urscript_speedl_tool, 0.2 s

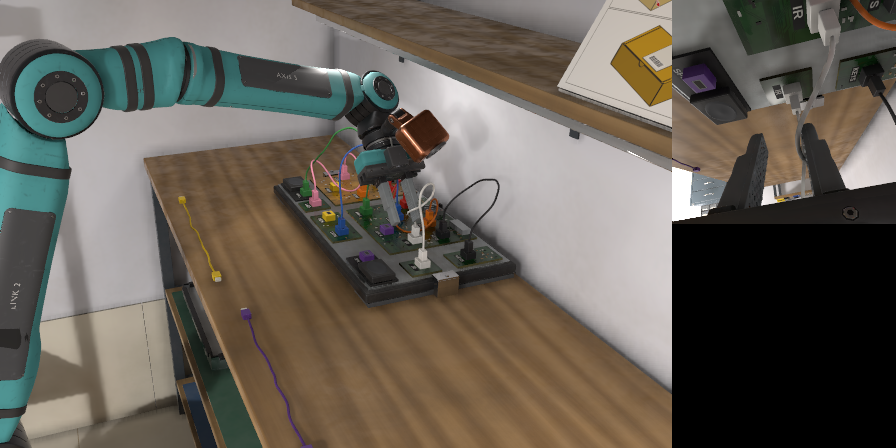R 114 502 1139, 25 75 -61, 93 -1 37, 30. Base. Camera 616, 0 41 91, 100 1 0

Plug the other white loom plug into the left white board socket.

speedl(in_tool([-0.009, -0.197, -0.056, -0.25, 0.23, -0.30]), a=5)
rq_move(186)
set_base([0.000, 0.000, 0.00])
